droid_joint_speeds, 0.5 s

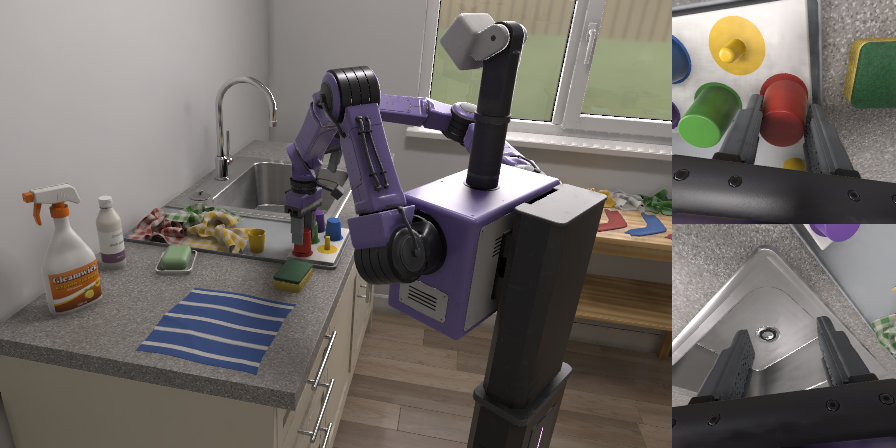R joints 112 29 83 83 62 104 -159, 599 -112 1072, 29 -1 -96, 0 100 -1, 60. L joints 154 -6 23 104 9 -58 57, 467 84 974, 0 0 -100, -25 97 0, 40. Torso joints 716. Base. Camera -428 911 1555, 63 -66 -41, -71 -70 4

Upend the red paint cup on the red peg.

[0.00, 0.00, 0.00, 0.00, 0.00, 0.00, 0.00, 0.36, -0.01, 0.00, 0.00, 0.01, -0.01, 0.02, -0.01, 0.60, 0.000, 0.000, 0.000, 0.000]
